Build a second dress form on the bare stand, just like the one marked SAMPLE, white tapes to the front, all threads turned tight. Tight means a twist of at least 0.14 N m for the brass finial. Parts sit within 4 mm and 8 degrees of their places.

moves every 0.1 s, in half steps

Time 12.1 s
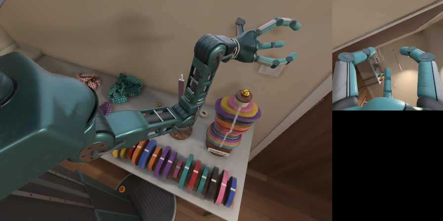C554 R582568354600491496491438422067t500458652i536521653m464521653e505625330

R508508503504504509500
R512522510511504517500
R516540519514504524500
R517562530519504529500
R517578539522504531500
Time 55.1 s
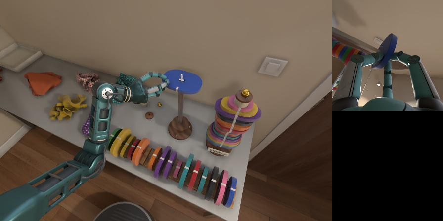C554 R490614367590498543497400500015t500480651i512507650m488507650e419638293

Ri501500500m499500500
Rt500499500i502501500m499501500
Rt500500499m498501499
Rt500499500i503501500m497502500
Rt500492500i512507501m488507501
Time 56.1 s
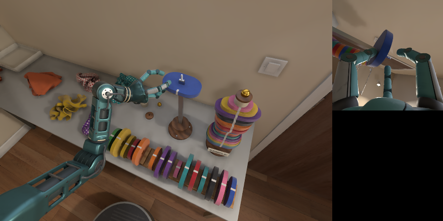C554 R490614367590498543497400500052t500463653i529517652m472516652e419638293

R500520500t500503500i499499500
R500538500
R500562500
R500580500
R500594500
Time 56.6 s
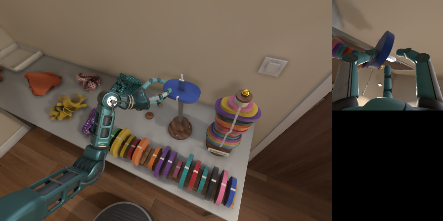C554 R490626367590498543497400500050t500465653i528516652m472516652e417643289

R499600498
R497604499
R498604501t500501500
R498604501
R499602498
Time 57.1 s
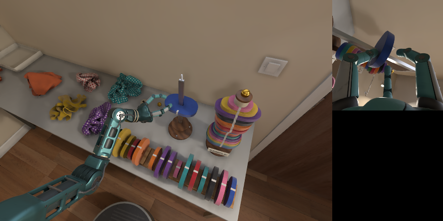C554 R489652367590497543497400500050t500466653i528516652m472516652e415648282

R499604498t500501500
R499602498
R496594497t500501500
R488580495t500501500
R480558492
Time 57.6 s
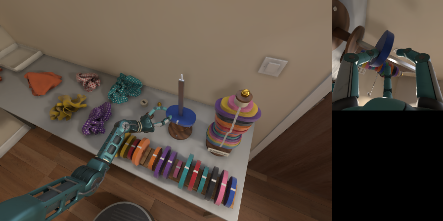C554 R488678366590497543497400500049t500467653i528516652m472516652e414649280

R471534485t500501500
R470514484
R473504486
R485500492
R495500498
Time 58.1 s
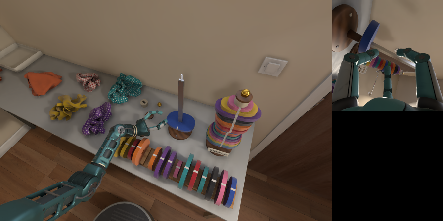C554 R482681363590498543497400500048t500467653i528516652m472516652e411652277

hold
hold
hold
R498488496497498499500t500501500i499499500m501499500
R499476494492494497500t500507498i493496498m507496498
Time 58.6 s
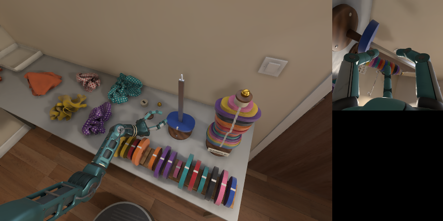C554 R482680363590498544497400501047t500468653i528516652m472516652e410652276

R507462488485488496500t500503500i498499500m501499500
R516456479478484495500t500505499i495497499m505497499
R532460466472480494500t500498501i501501501m498501501
R547470459469478491500
R557482452468478489500m498501501
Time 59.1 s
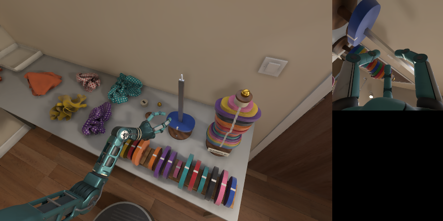C554 R489671356581505558490403523042t500471652i525514652m475515652e412656268

R558490447468478489500
R554494442469478491500
R548494439469478491500
R540492436470476488500
R536492433470476488500
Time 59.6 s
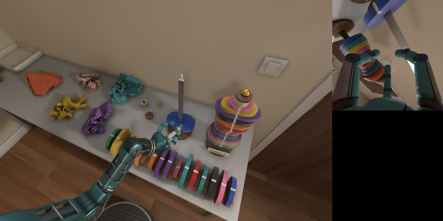C554 R500670343570515570476413543043t500470653i525515652m474515652e416658259

R528494430470476488500
R524494430471476487500
R517492429471474487500
R513490427471474487500
R506492426471476485500
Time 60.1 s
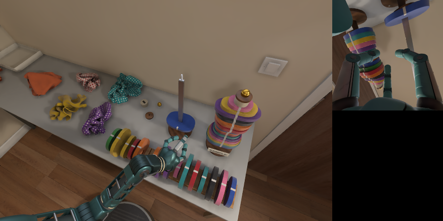C554 R506668323554529579455431556043t500470653i525515652m474515652e416660251

R503494425472476485500
R500494427472476485500
R497492426472476485500
R492492426470478484500
R490492425470478484500
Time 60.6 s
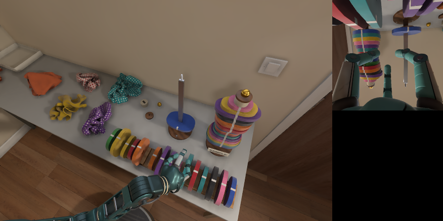C554 R505667305543541580436451559043t500470653i525515652m474515652e414661244

R488494426470478484500
R486496427470478484500
R485504434470478484500
R487516442470480484500
R489538454471480485500
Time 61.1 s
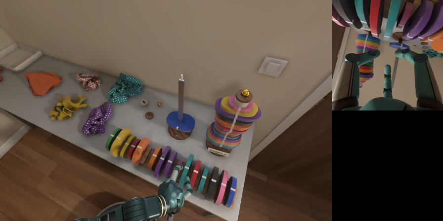C554 R501668286535558574419480555043t500470653i525515652m474515652e410662240

R490556467469480486500
R492570479470480488500
R494568487475484490500
R495554494481488494500
R496536495488492495500
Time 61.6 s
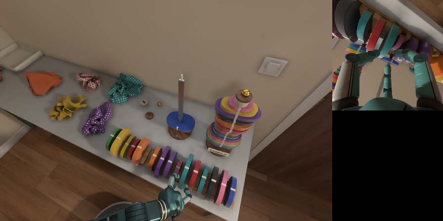C554 R499684282530570565410498544043t500470653i525515652m474515652e405663238

R499518498494496496500
hold
hold
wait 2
R501504502
R502510504
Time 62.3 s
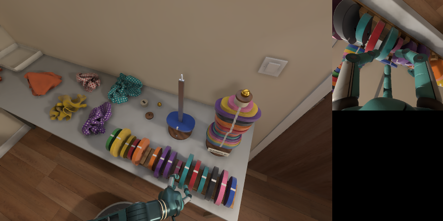C554 R499686282530571564410499543043t500470653i525515652m474515652e404663238

R504518507
R507524510
R508528512
R506526513
R504520509
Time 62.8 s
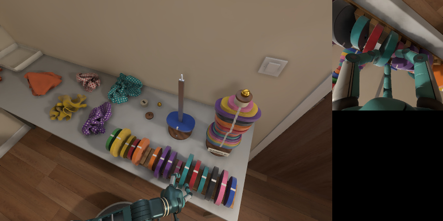C554 R501692284530571564410499543043t500470653i525515652m474515652e404663238

R503514505
hold
hold
hold
Rt500505500i496498500m504498500
hold
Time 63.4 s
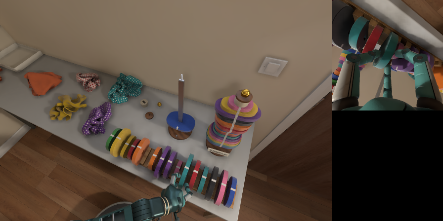C554 R501693285530571564410499543041t500471653i525514652m475515652e405663238

Rt500505500i496498500m504497500
Rt500505500i496498500m504497500
Rt500505500i496498500m504497500
Rt500505500i496498500m504497500
Rt500500499i499500500m505497500
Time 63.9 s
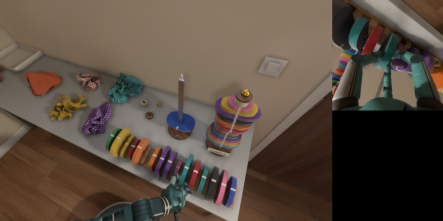C554 R501693285530571564410499543029t500478653i520511653m480512653e405663238

Rm506497499
Rm506496499
Rt500506499i495497498m505497498
Rt500512496i488493494m510494494
Rt500517493i482489490m518490489
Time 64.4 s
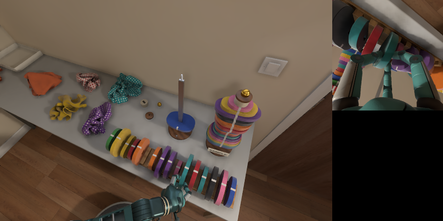C554 R501693285530571564410499543022t500478652i516509651m485509652e405663238

R500496500t500516492i483490490m519489488
R501488502t500516493i486492493
R501474502t500516493i489494494m514492492
R500460500503500501500i490494495
R500446496506504504500m512492492
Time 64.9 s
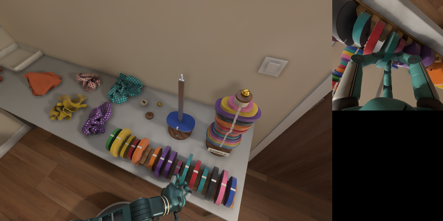C554 R501688285530571564410499544015t500480652i512507649m488507650e405663239

R500436491512508505500
R503432487517512507500m512492492
R504434485523516511500m512491493
R505434496529518513500m512491493
R507432514530518512500i491494495m511491493
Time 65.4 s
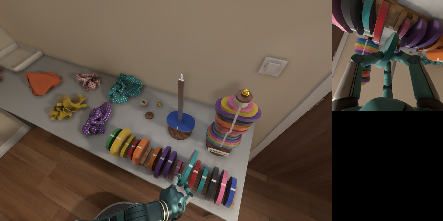C554 R502670283534560572417482553015t500480652i512507649m488507651e409662239

R509432540532518511500i491494495m511491492
R509430564531516509500t500516492i491494495m511491492
R508432579533516508500i491494495m511490492
R506428584533516508500i491494495m511490492
R501428584536518509500i491493495m511490492
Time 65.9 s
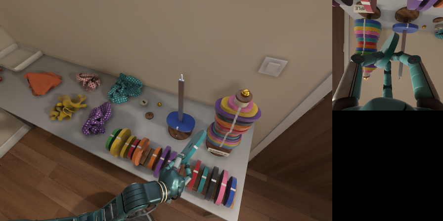C554 R504652301541541581428460557015t500480652i512507649m488507650e417661244

R499426580536518509500i491493495m510490492
R495428576536518509500i491493495m510490492
R492428571535518507500i491493496m510490493
R488430566536518509500i492493495m510490493
R485432561534516510500i492493495m510489493
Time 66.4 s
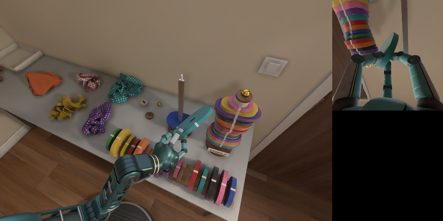C554 R503635318551521583440439553015t500480652i512507650m488507650e423658253

R483432555534516510500i491493495m510489493
R483434551534516510500i492493495m510489493
R478436546537516511500i492493495m510489493
R476438543537516511500i492493495m509489493
R474440537535516512500i492493495m509489493
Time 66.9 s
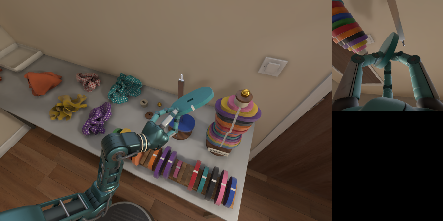C554 R498618331562502578454420539015t500480652i512507650m488507650e425654263

R472442534533516513500i492493495m509488493
R472444529533516513500i492493495m509488493
R470446526536516514500i492493495m509488493
R469452524534516515500i493493496m509488493
R469456527532516515500i493493496m509488493
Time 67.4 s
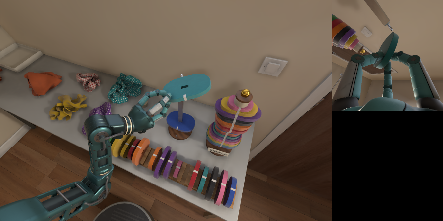C554 R490602338575488565471406516015t500480651i512507650m488507650e424650274

R476464537528518515500t499516492i493493496m509488493
R484476553522520518500i493493495m509488493
R492490571517524521500i493493495m509488493
R499500588512528521500t499516492i493493495m509488493
R504504594509528522500i493493496m509488493
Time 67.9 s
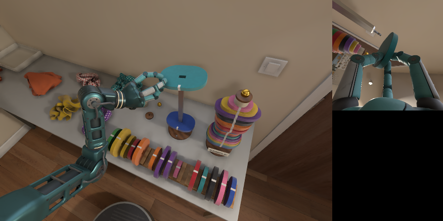C554 R488599352587491548487401504015t500481651i512507650m488507650e421640290

R507504590506526522500i493493496m508488493
R506504571504522518500i493493496m508488493
R503502547504514512500i493493495m508488493
R502500526501508506500i493493495m508487493
Ri493493495m508487493
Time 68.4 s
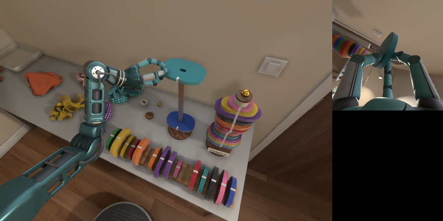C554 R489600368595501532501400501015t500481651i512507650m488507650e420626304

R501500502501500502500t499517492i494493496m508487494
Rt499517491i494493496m508487493
Rt499517491i494493496m508487493
Rt499517491i494493496m508487493
Ri494493496m508487493
Rt499517492i494493496m508487493
Rt499517492i494493496m508487493
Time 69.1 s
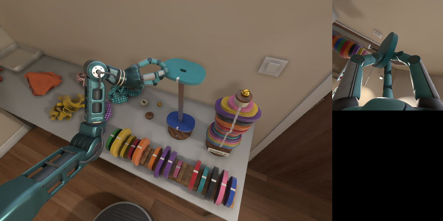C554 R489600368595502532502400501015t500481651i513507650m488507651e420626304

R498500501499500498500i494493496m508487493
R497504499499500494500i494493496m508487493
R496514500502498490500t499517491i494493496m508487493
R496524500502498490500t499517491i494493496m508487493
R496532500503498492500t499517491i494493496m508487493
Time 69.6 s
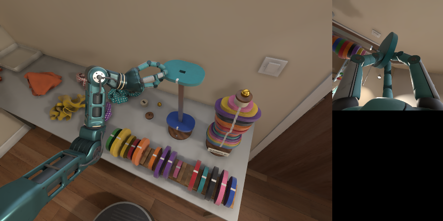C554 R489602368595497532497400500015t500481651i513507650m488507651e419629302

R497538499i494493496m508487493
R499542498i494493496m508487493
R500542500t499517492i494493496m508487493
R500534500t499517492i494493496m508487493
R499524498t499517492i494493496m508487493
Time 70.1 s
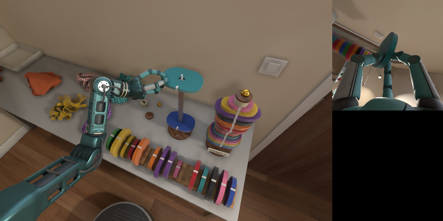C554 R489613368594495533495400499015t500481651i513507650m488507651e417635297

R499512498i494493496m508487493
R500506500t499517491i494493496m508487493
Rt499517491i494493496m508487493
Rt499517491i495493496m508487493
Ri495493496m508487493
Rt500509496i497496498m504494497
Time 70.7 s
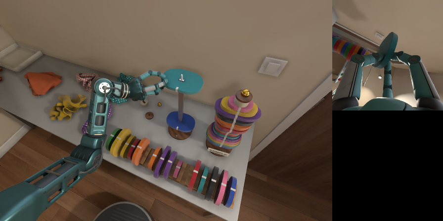C554 R489614368594495533495400499015t500481651i513507650m488507651e417636297

Rt500499500i499500500m501500500
Ri501500500m499500500
Rt500499500i501501500m499501500
Rt500500499i502501500m498501500
Rt500499500i503502500m498501500
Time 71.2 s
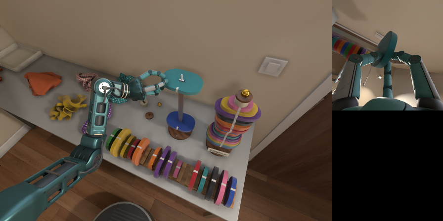C554 R489614368594495533495400499020t500477652i514508651m486508651e417635297

Rt500492500i511506501m488507500
Rt500488500i515509501m483510500
Rt500488500i514508501
Rt500494501i506504501m494504501
R500504500t500499501
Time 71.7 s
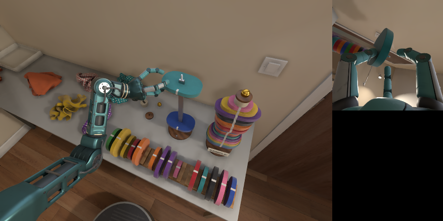C554 R489614368594495533495400499053t500463652i529517652m470517652e417636297

R500508500t500502501
R500522500t500502500i499499500m501499500
R500540500
R500564500
R499584498
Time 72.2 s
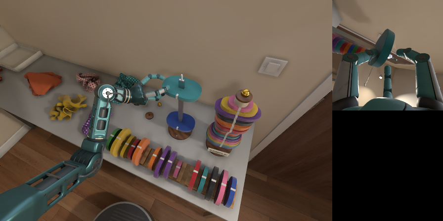C554 R489624368594495533495400500050t500465653i528516652m472516652e416638294

R497598499
R497604499t500501500
R498606501
R500606500
R500606500t500501500
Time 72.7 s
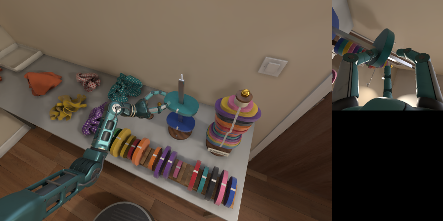C554 R488651368594495533495400499050t500466653i528516652m472516652e414645287

R499606498
R499604498t500502499
R497604499
R495596498
R490580498t500502500
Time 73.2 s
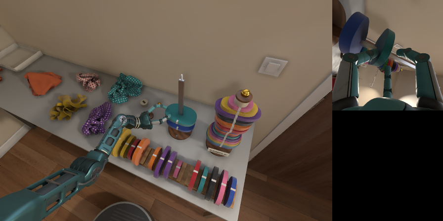C554 R488677368594494533494400499049t500467652i528516652m472516652e414644288

R481560494
R471534490
R467518487
R472506489
R481502494
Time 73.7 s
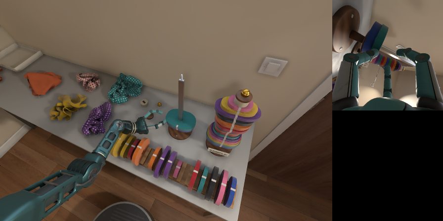C554 R481684366594495533495400499049t500467652i528516652m472516652e411646287

hold
hold
hold
hold
R498490501495498498500t500501500
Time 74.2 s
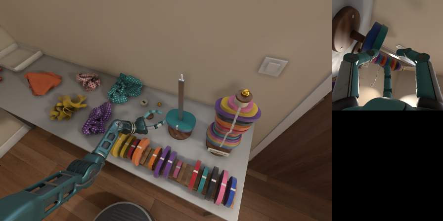C554 R481684365594495533495400499049t500467652i528516652m472516652e410646286

R496478502490494498500t500507498i492495498m507496498
R492462502485490496500t500502500i498499500m501499500
R488448504479488494500t500504499i495497499m505497499
R485434505474484493500t500511497i487493495m513493495
R483424506469482491500t500499501i502501501m499500501
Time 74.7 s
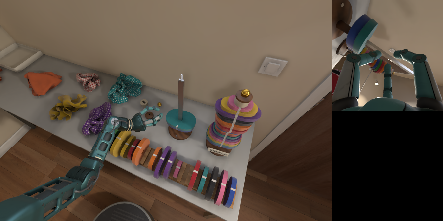C554 R478671367590498544490402517027t500477650i518511650m481511649e409650281

R483420506467480492500
R482422509469480491500t500493502
R477432507469480491500
R469446504468480489500
R455470500469480491500
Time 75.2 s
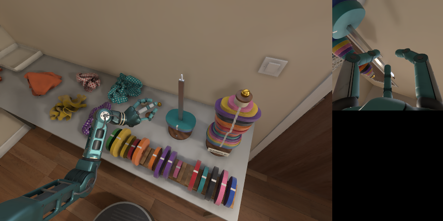C554 R471655368581507559477412541043t500470652i526515653m474515652e407651279

R444492494471480490500
R432512489471478490500
R428526484471476492500
R426532481471476492500
R426530476471476492500
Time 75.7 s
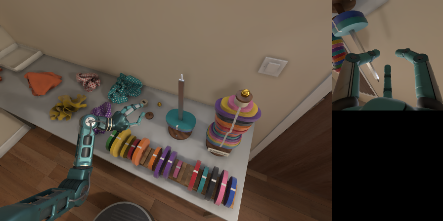C554 R453660365568518571461427556043t500470652i526515653m474515652e402655272

R428530471471476492500
R431530469471476492500
R433530464471478490500
R434530461471476490500
R437528458471476492500
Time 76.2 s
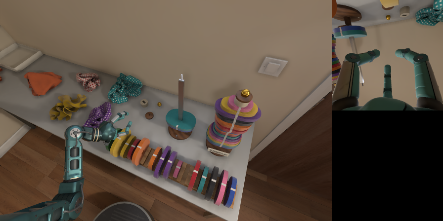C554 R436667357556531577445444562043t500470652i526515653m474515652e397659261

R441528453471476492500
R444526450471478492500
R447526446471476490500
R450524444471476490500
R456522442471476490500
